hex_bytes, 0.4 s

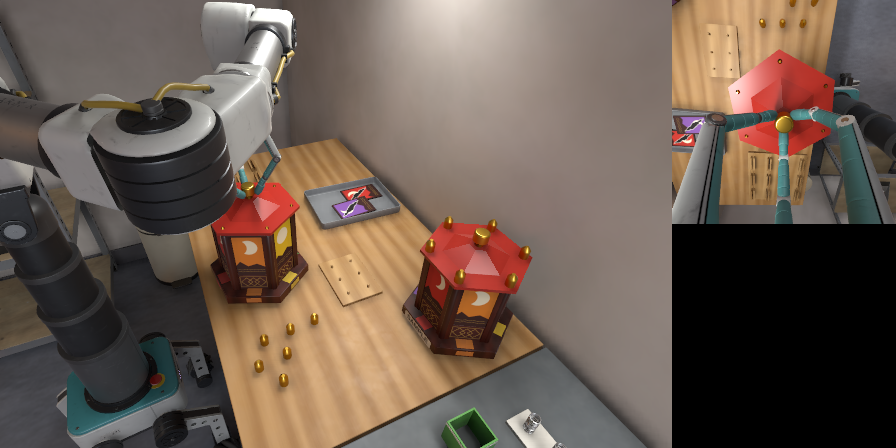R -170 436 654, -3 100 -1, -100 -3 3, 23, tips 0 -17 198, 15 9 199, -16 9 199. Camera 674, 1 63 78, 100 -1 0

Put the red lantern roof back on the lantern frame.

7F77F4868800800800FFA800800800800800800800800800
